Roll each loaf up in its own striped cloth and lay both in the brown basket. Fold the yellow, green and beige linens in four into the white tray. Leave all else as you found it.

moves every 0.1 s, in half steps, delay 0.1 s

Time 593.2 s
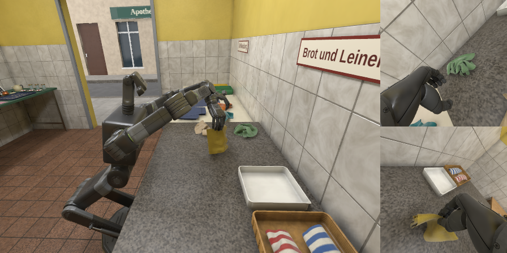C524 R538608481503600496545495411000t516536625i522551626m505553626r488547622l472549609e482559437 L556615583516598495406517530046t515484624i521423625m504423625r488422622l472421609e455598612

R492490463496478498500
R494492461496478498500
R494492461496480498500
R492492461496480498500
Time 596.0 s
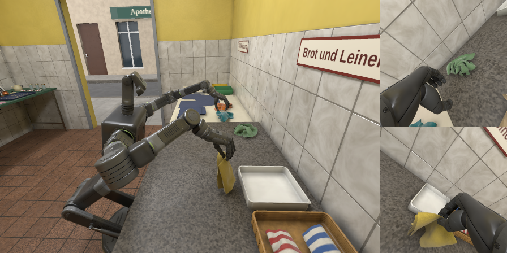C524 R535608413526597499596474493000t517537625i522552626m505552626r488547622l472549609e444582358 L556615583516599495406517530046t515484624i521423625m504423625r488422622l472421609e455598612

hold
hold
hold
hold
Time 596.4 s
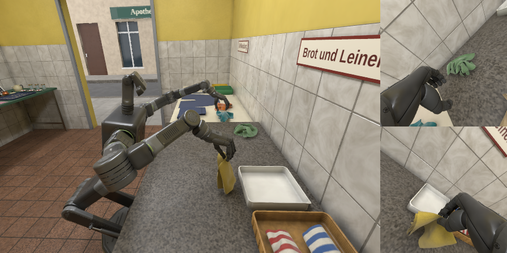C524 R535608412526597498596474493000t517537625i522552626m505552626r488547622l472549609e444582358 L556615583516599495406517530046t515484624i521423625m504423625r488422622l472421609e455598612

R498498502
hold
R498498502
hold
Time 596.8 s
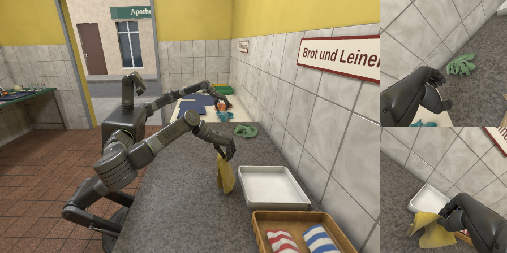C524 R535608413526597498596474493000t517537625i522552626m505552626r488547622l472549609e444582358 L556615583516599495406517530046t515484624i521423625m504423625r488422622l472421609e455598612

hold
hold
hold
hold
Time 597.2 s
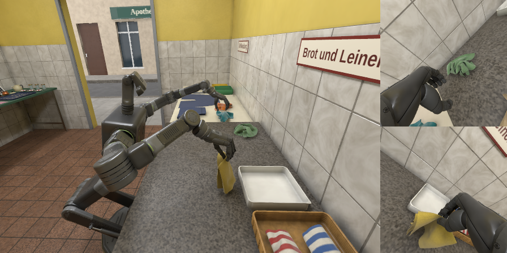C524 R535608413526597498596474493000t517537625i522552626m505552626r488547622l472549609e444582358 L556615583516599495406517530046t515484624i521423625m504423625r488422622l472421609e455598612

hold
hold
hold
R508502497500498502500
